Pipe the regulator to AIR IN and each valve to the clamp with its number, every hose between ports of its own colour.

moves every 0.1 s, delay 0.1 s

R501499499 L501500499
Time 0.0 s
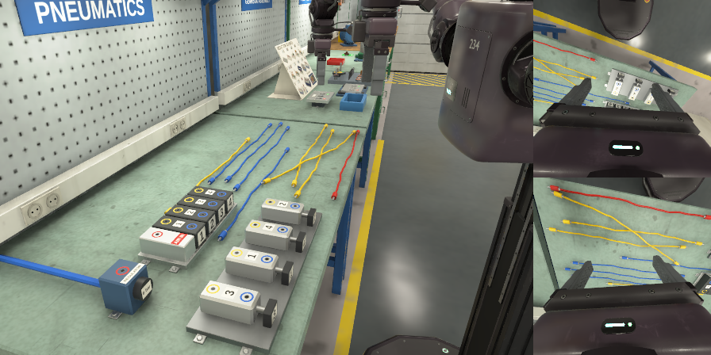C526 R543565564500600500493500400110e616479551 L553544443500600500493500400110e581458368

R501497499 L501498499
R501493499e498494500 L501493498e499494501
R501486498e498487501 L501487498e499487501
R502481498e498482500 L502481498e499481502
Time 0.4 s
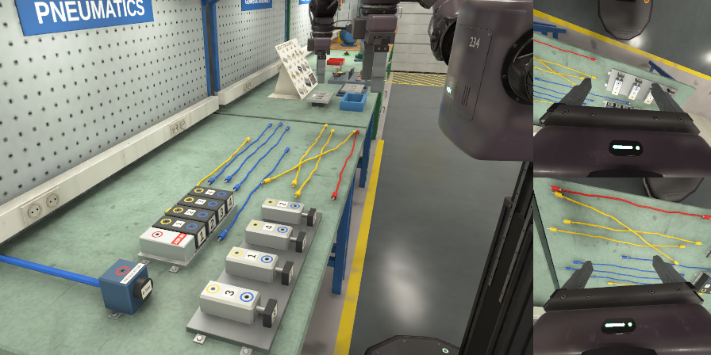C526 R543562564500600500493500400110e616476551 L553541443500600500493500400110e581455368

R502476498e498479499 L502477498e500479502
R501473499e498477498 L501474499e501478502
R501474499e498478499 L501475499e501479502
R501480499e497480500 L501480499e499480502
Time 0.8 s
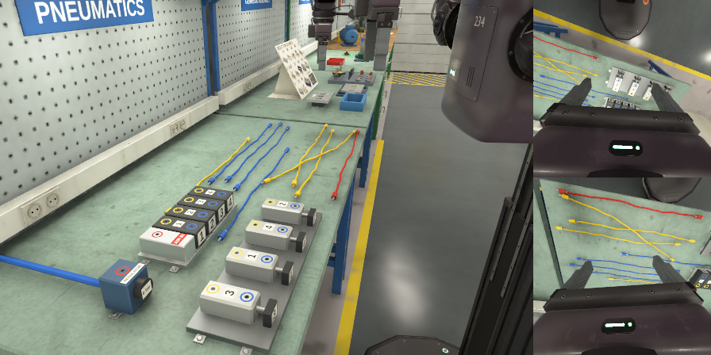C526 R543551564500600500493500400110e616466550 L553530442500600500493500400110e582446367

R501481499e497481501 L501481499e499480502
R501480499e498481501 L501480499e499480502
R501479498e498480500 L501479499e499480502
R502479498e498480500 L502480498e499480502
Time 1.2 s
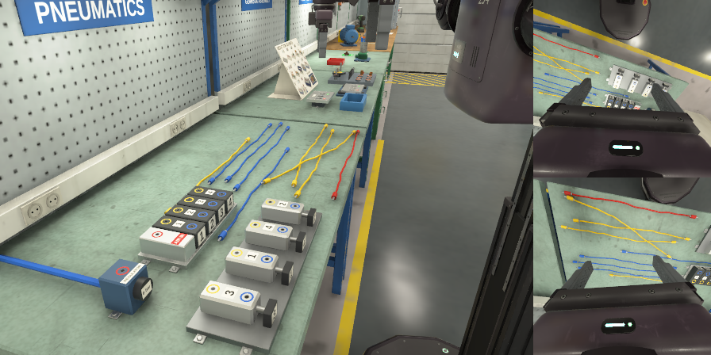C526 R543543564500600500493500400110e616457551 L553521443500600500493500400110e581437368

R502479499e498480500 L502480498e499480502
R501480499e498480500 L501480498e499480502
R501479499e497480500 L501480499e499480502
R501479498e498481501 L501480499e499480502
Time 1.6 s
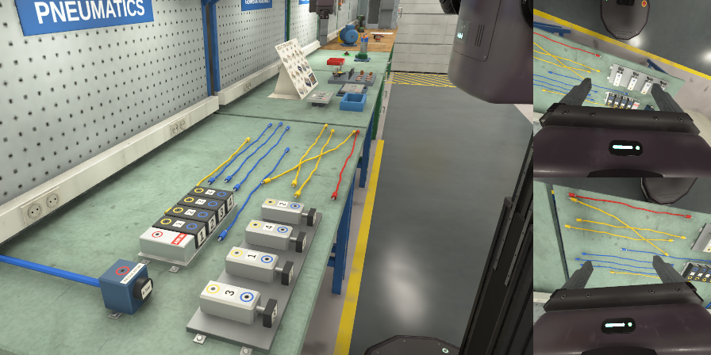C526 R543534564500600500493500400110e616448551 L553513443500600500493500400110e582428367

R501479498e498480500 L501480499e499480502
R502480499e498480500 L501480498e499480502
R502483499e497482502 L502483498e497481502
R501489498e497486503 L502489498e495484502
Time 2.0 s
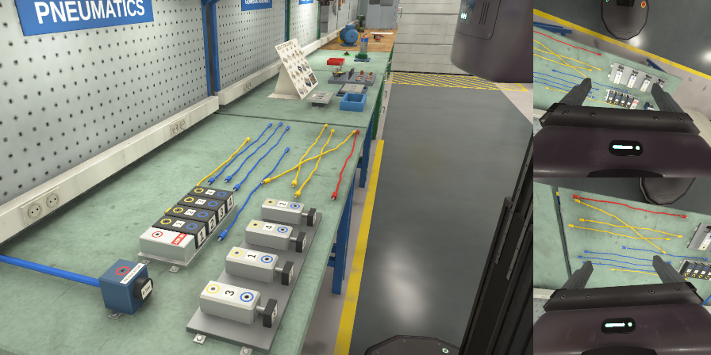C526 R543525564500600500493500400110e616439551 L553504443500600500493500400110e581419367

R501495498 L501496499
hold
hold
hold
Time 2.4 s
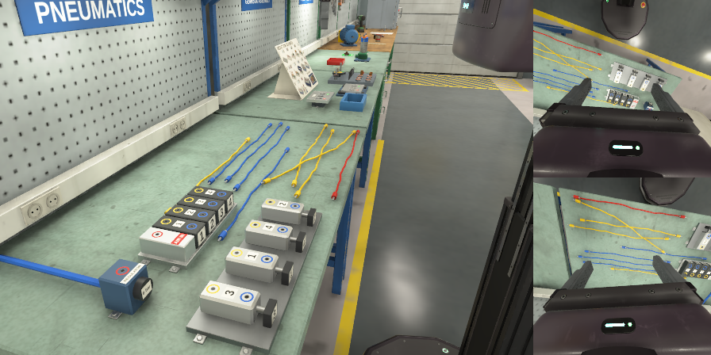C526 R543525564500600500493500400110e616438551 L553503443500600499493499400110e580417368

hold
R506497498501494504460 L501502498501498500460
R510496499501487507460 L500506498501496500460
R516496498501479511460e540503497 L500510497501493499460
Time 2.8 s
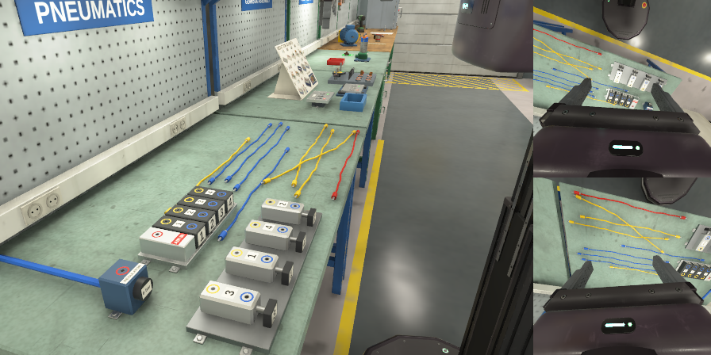C526 R544524564495600500502500400110e622439552 L552505442500600500496500400110e579418367

R520497497502472515500e553506493 L499513497501491499500
R521500494504466519500e560512489 L497518496501488499460
R520505492505463521460 L496524496502486498460
R516514489505462521460e550516483 L494529495503484498460
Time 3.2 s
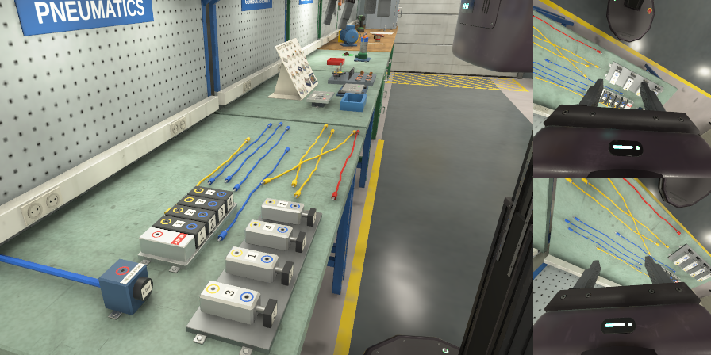C526 R553525562469595496548512413070e648444547 L551513442503600502514502401053e572421366

R510524486506461522460e535513485 L493532494503483498469
R501534483506461523460e521516496 L492533493503483498500
R494543479505462524460e506521510 L493533494504484498500
R487548476506463526500 L494533494504484498500
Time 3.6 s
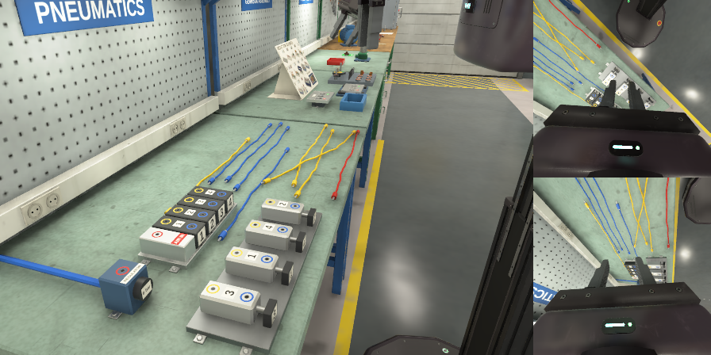C526 R554540555445580476579541455033e658451545 L547528439505600508539506408022e563429363

R482550474509465527500 L494533494504484498500
R477550473512467527500 L495533494504484498500
R474549471515468528500 L494533494505483498500
R470547470518468527500 L494533494505483498500e484520493
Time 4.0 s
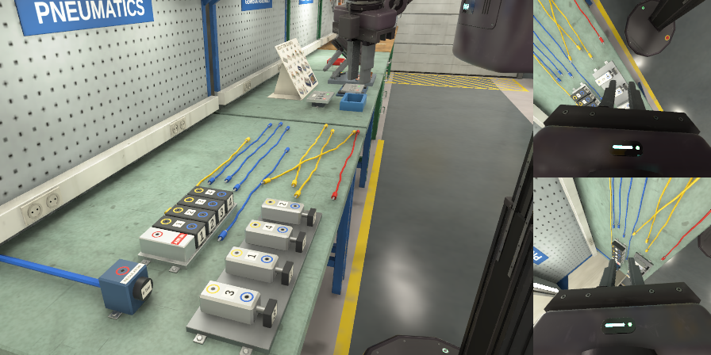C526 R543562544434560455565576505021e645466560 L544543437505599516561510421022e555438360

R467546471521468525500 L494533494506483498500e485521493
R465546472522467522500 L495533494506482498500
R466545474523465518500 L495533493506481498500
R467541476523464514500 L495533493507480498500e487535483
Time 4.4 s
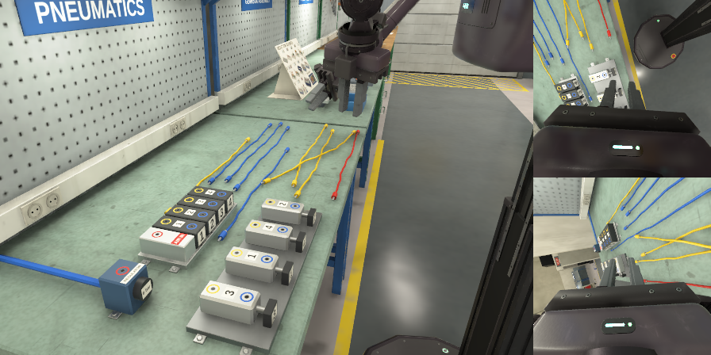C526 R528583531442555440521582554021e622486568 L541558435503597525581513442022e548448355

R470538479523463511500 L496533493507479498500e488545476
R476530481523462509500 L497533493507478498500e491551475
R482523483523461508500 L497533494506477497500e494551479
R492515485524462509500 L498534496503477496500e494542490
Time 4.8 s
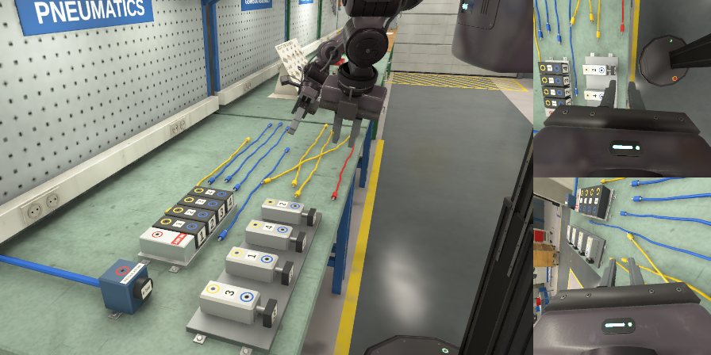C526 R517597523470569435471559576021e600501565 L539574433496594535596514474022e545469344

R500509487525463510500e464497491 L500534499500477496500
R508502489527464510500 L501531503497479497500
R512496490529466510500 L502528506494482497500
R518493491528468509500 L503522507493485497500
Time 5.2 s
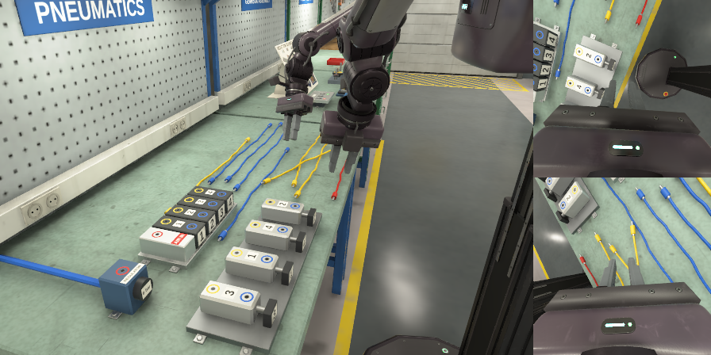C526 R518599518488589456425521562021e590498563 L539588434491595529600507505022e539481351

R519489492527471507500 L502517506494488498500
R516489493522478505500 L502511504495492499500
R512491494515486504500 L501507502496495499500
R507494497508493502500 L501504500
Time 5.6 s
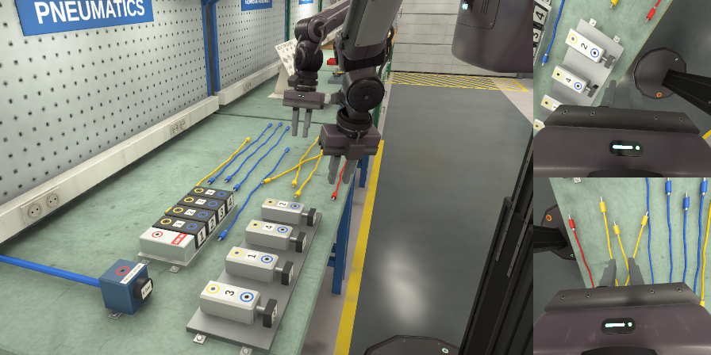C526 R525595515490598484407496535021e589494563 L539594436491598520598506518022e536485361

L501501500499499500500
L501499499
hold
R501500498500500500500
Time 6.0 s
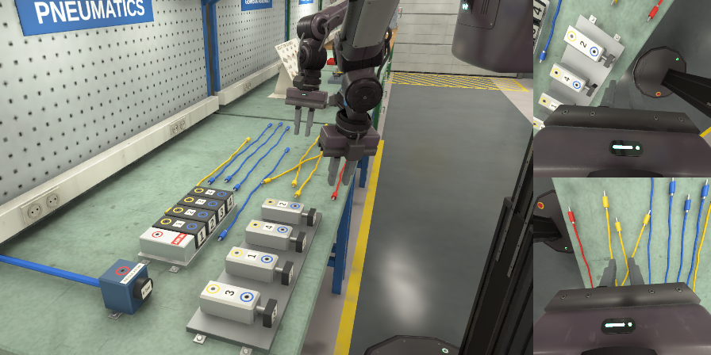C526 R525595516490598486406495533021e588494563 L539594437491598519598506519022e535485362

R501499498
R501499498 L501499498
R502498497 L501499497
hold
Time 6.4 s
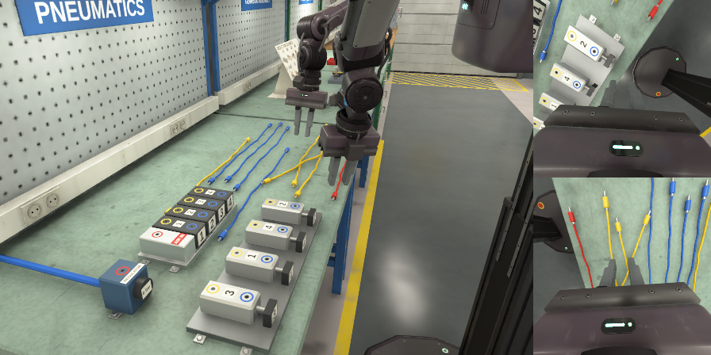C526 R526595515490598486406495533021e588494563 L539594436491598519598506519022e535485361

R501499498
hold
R501499499
B500500499
B499496493
B496489481
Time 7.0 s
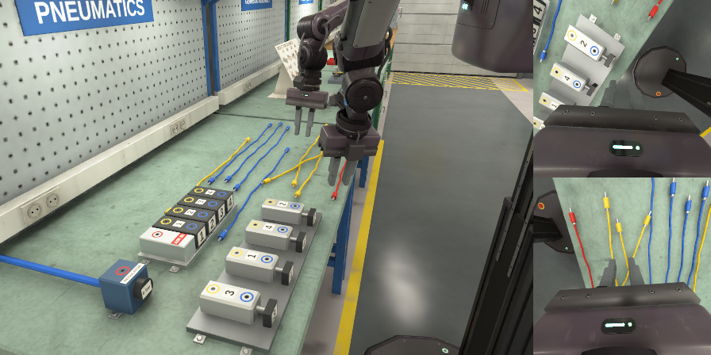C526 R526595515490598486406495534021e589494564 L539594436491598519598506519022e535485363

B494482467
B491475455
B489469445
L503499503 B487465437
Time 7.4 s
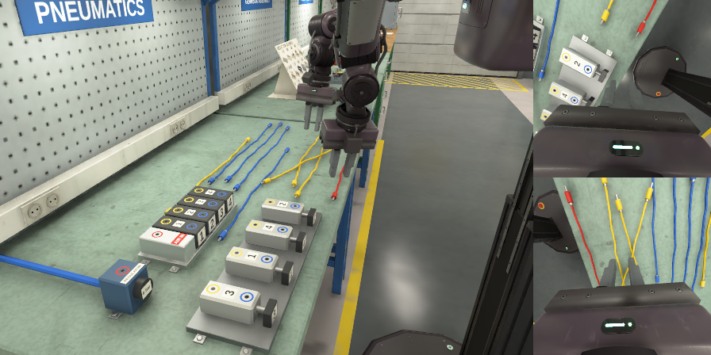C526 R539594534489599487410495544021e611494578 L544594454493598520600506508022e531485386

B485462431
B484461428
B484461427
B485462429
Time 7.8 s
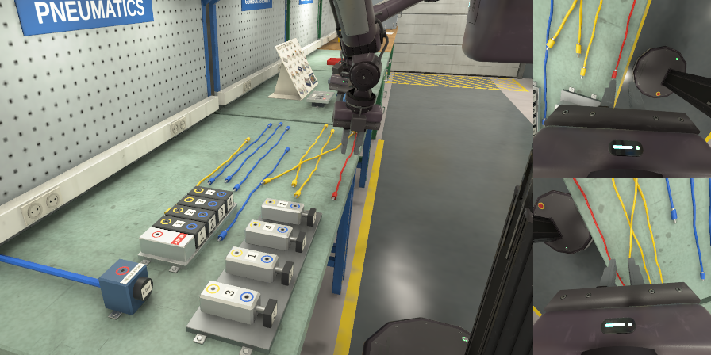C526 R571595568486598490422495562021e651494595 L559594489497598521599506486022e531485424

B486464434
B488468442
B490474451
B493480462
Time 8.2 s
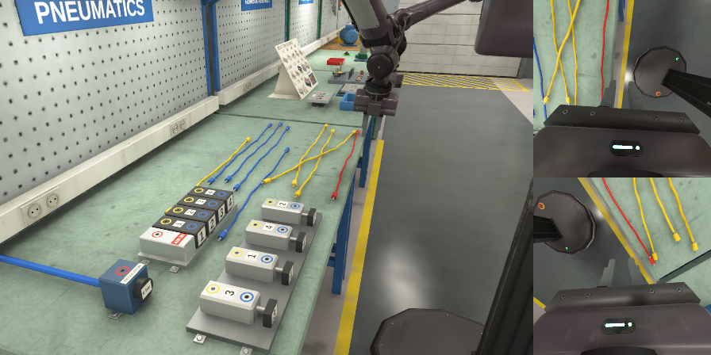C526 R606595592484598492435495576021e687494602 L578594517501598521594506467022e537485456

B495486474
B498493488
hold
hold
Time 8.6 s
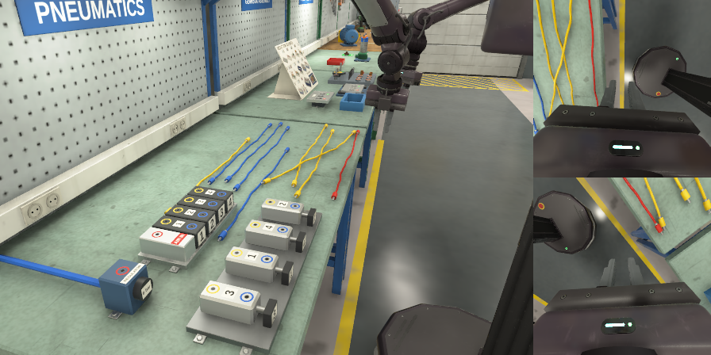C526 R618595598483598494440495580021e696494603 L586594524502598521592506461022e540485464

hold
hold
hold
R497501500503497499500 L496503493497499502500
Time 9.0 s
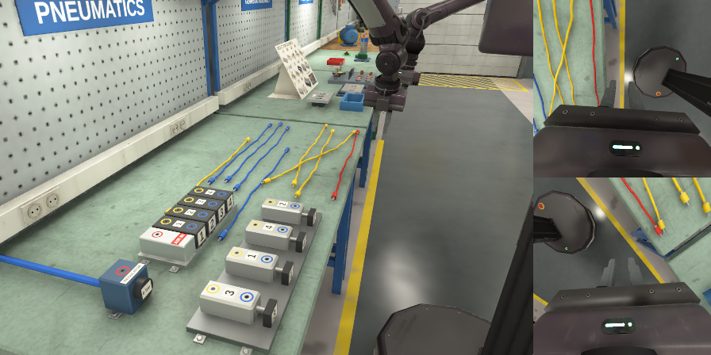C526 R617595597484598494440495580021e696494602 L585594524503598521592506461022e540485464

R489504500507494497500 L486509483493498505500
R479508500512489493500 L473514471488497507500
R472512499516484490500 L463517462485497509500
R468513496519482488500 L457515456483498508500e498506496
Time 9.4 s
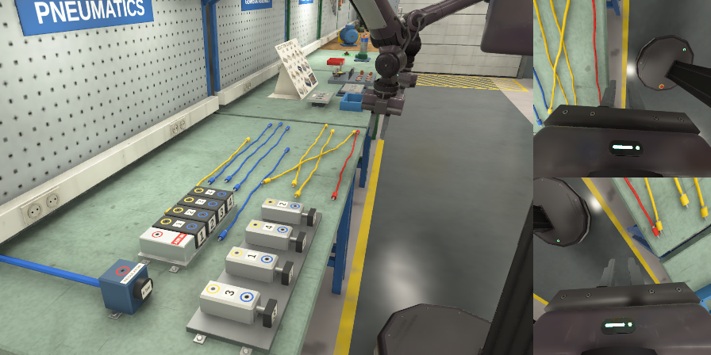C526 R611598598491599505430490571021e680496604 L577599515494600507593508463022e541485466

R468512494520481487500 L457511453481499507500e497509493
R467510492521481486500 L460507452478498506500e501505503
R467508492521482484500 L464503453475497505500
R468507494519484484500e422507457 L469503458474496505500
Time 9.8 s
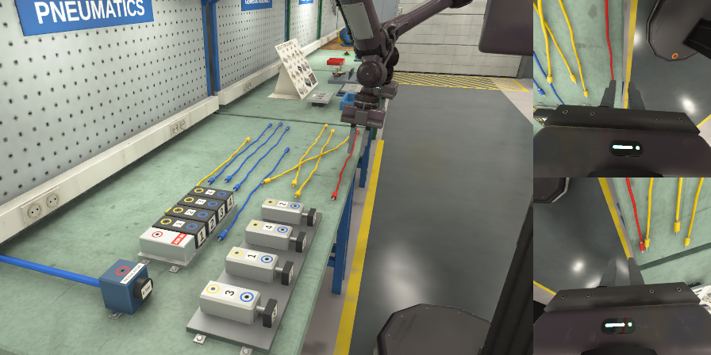C526 R596603596505594535411489544021e647501595 L558604495485596476593505464022e541488466

R471507496516487486500e433507452 L475506463475495505500e514512530
R478508497512492490500 L483508474482496504500
R488511497507495494500 L490509486489498503500
R497507498503498497500 L497507493
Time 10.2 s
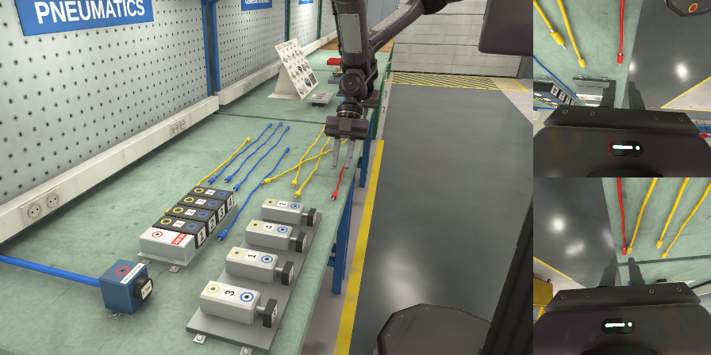C526 R584607594514582555404499527021e626505578 L548607481483583447595500469022e545493475

R501502499
L503499500500500501500
L502499500
hold
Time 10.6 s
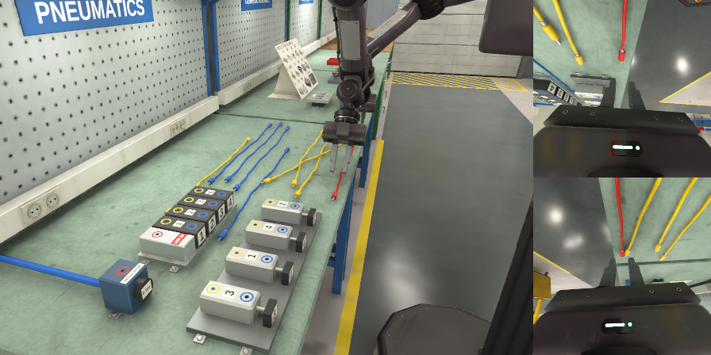C526 R584609594515581557403500526021e626506576 L548608480482581444595500469022e546494476

hold
hold
R502499500
R502499501 L502499500
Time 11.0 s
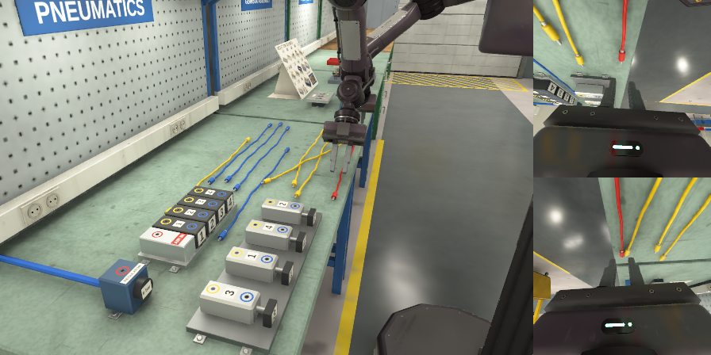C526 R584609594515581557403500526021e626506577 L547608480482581444595500469022e546494476

hold
hold
L501500500
hold
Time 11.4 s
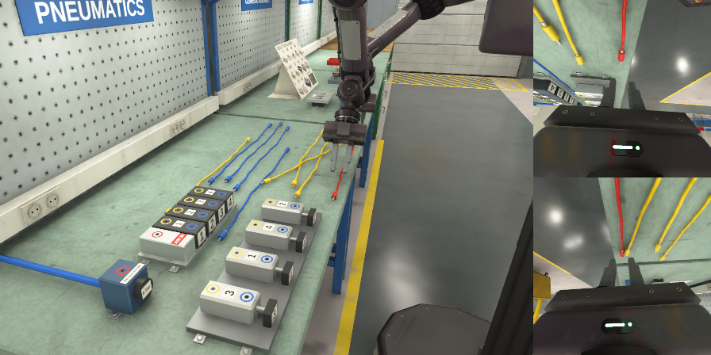C526 R584609594515581557403500526021e626506577 L548608480482581444595500469022e546494476

L501503499
L500508499
L499517500
L499527501
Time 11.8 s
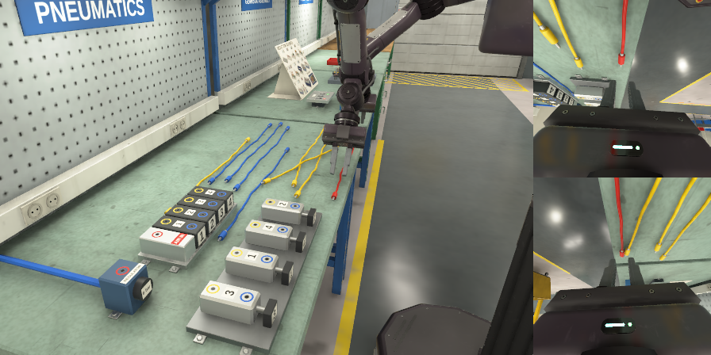C526 R584609594515581557403500526021e626506577 L547612480482581444595500469022e547498477

L499529501
L499521500500500500500
L500511500
L500504499
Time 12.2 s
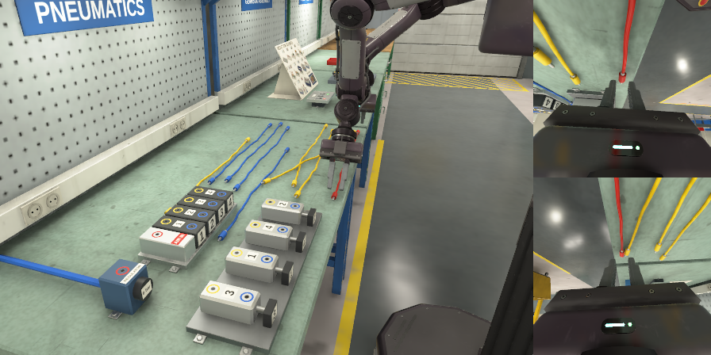C526 R584609594515581557403500526021e626506577 L547622481482581444595500469022e550505480

hold
L501499499
hold
L501501500
L501503499
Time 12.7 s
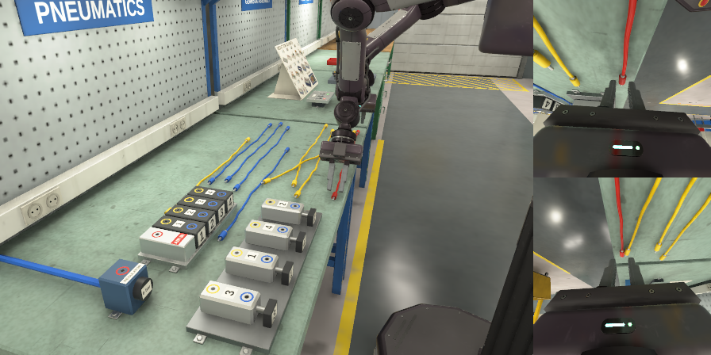C526 R584609594515581557403500526021e626506577 L546623481482581444595500469022e550506480

L501504499
L501505499
L501505499
L501504500
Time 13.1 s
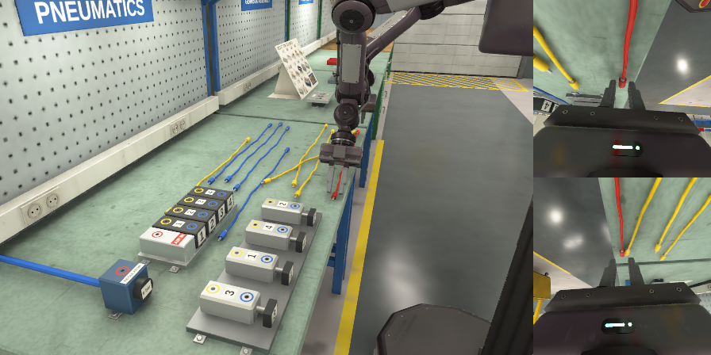C526 R584609594515581557403500526021e626506577 L546625481482581444595500469022e551508480

L501504500
L501505499
L501506499
L501499499
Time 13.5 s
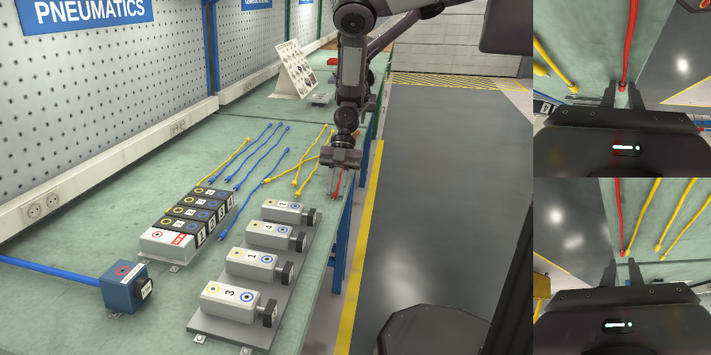C526 R584609594515581557403500526021e626506577 L546626481482580443595500469022e552509481

hold
hold
hold
hold
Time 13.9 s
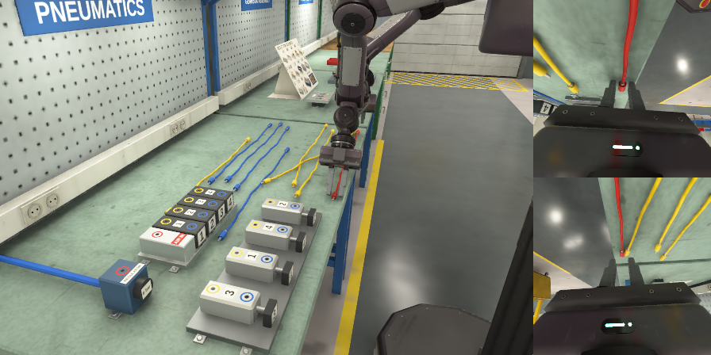C526 R584609594515581557403500526021e626506577 L546626481482581444595500469021e551508480

hold
L501499498
L501499498500499499500
hold
